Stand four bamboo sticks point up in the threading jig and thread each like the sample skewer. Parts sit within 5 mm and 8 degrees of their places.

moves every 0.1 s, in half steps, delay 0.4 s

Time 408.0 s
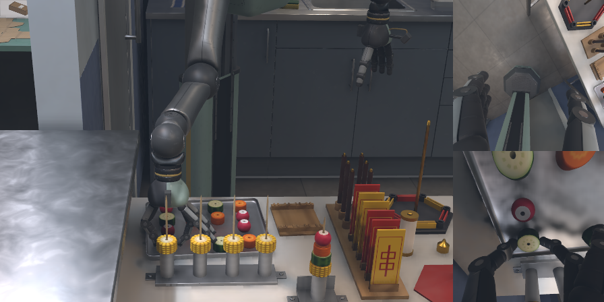C524 R470706591501599486600500505034t500473645i523598633m500524646r477598633e484643688 L602642710501600500442500418126t500576645i523426647m500426647r477426647e621539776

R502466499
R505444496501494497500i500496503r500496502
R508422494502488495500
R512406488503478492500i500499500r500495503
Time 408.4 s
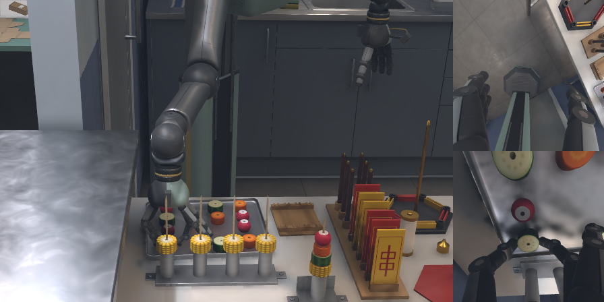C524 R470705591501599487600500506033t500473645i523590639m500524646r477590639e484643688 L602642710501600500442500418126t500576645i523426647m500426647r477426647e621539776

R519396478505468491500i500501499r500495503
R519392469503464492500
R513392461501464493500
R503396448498468496500
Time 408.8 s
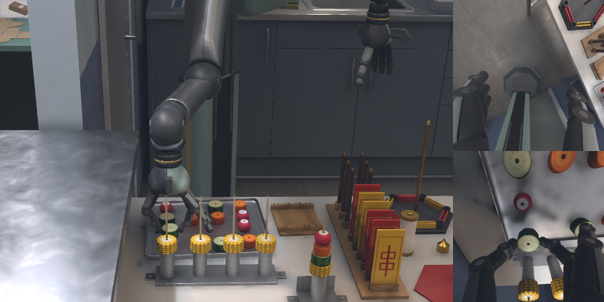C524 R471692590505599488599497512033t500473645i523587641m500524646r477586641e487640683 L602642710501600500442500418126t500576645i523426647m500426647r477426647e621539776

R494402437496472502500
R486412434494478507500
R483426438494482507500
R486442449494486507500e474434461
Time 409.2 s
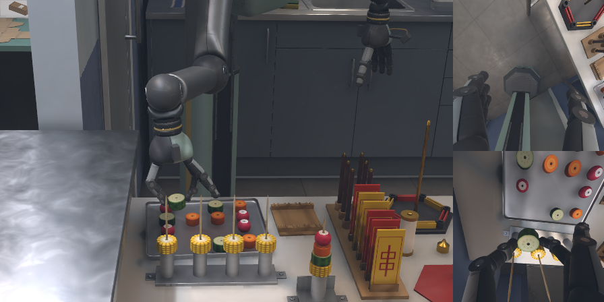C524 R475667580513599492591491541033t500473645i523584643m500524646r477582644e489627669 L602642710501600500442500418126t500576645i523426647m500426647r477426647e621539776

R491460469495492504500
R495478485496496502500
R498488496
R499496503498500501500
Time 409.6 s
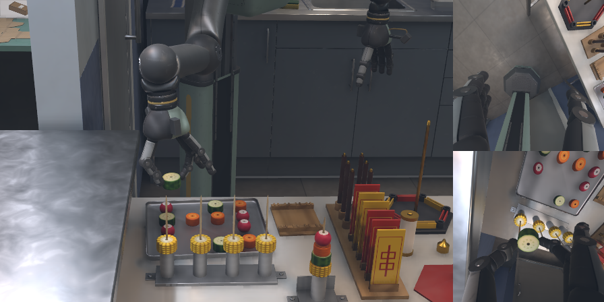C524 R472652567510599491585496553033t500473645i523584643m500524646r477582644e483611658 L602642710501600500442500418126t500576645i523426647m500426647r477426647e622539776

hold
hold
hold
hold
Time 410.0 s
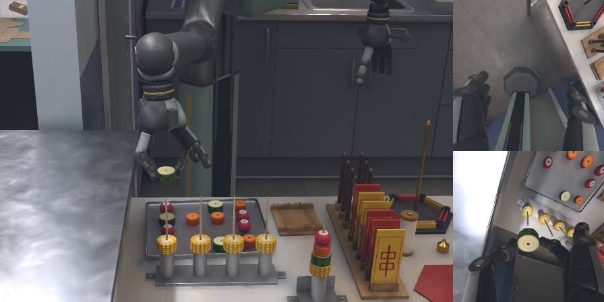C524 R471648563508599489583499555033t500473645i523584643m500524646r477582644e482608656 L602642710501600500442500418126t500576645i523426647m500426647r477426647e622539776

hold
R501496506
hold
hold
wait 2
